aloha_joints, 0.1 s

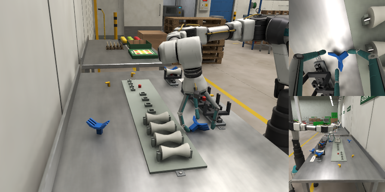R joints 88 25 -86 70 -85 98 -65, 568 -50 24, -24 4 -97, 35 -93 -12, 86, tips 0 -50 200, 44 24 199, -41 24 200. Torso joints 292. Base. Camera 1168 483 438, -51 -78 -37, -84 55 2
[1.542, 0.433, -1.495, 1.227, -1.482, 1.703, -1.139, 0.49, 0.000, -0.050, 0.200, 0.044, 0.024, 0.199, -0.041, 0.024, 0.200, 0.292, 0.000, 0.000, 0.000]

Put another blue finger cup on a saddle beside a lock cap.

[1.542, 0.432, -1.496, 1.225, -1.482, 1.703, -1.140, 0.53, 0.000, -0.051, 0.200, 0.049, 0.028, 0.199, -0.044, 0.026, 0.200, 0.292, 0.000, 0.000, 0.000]
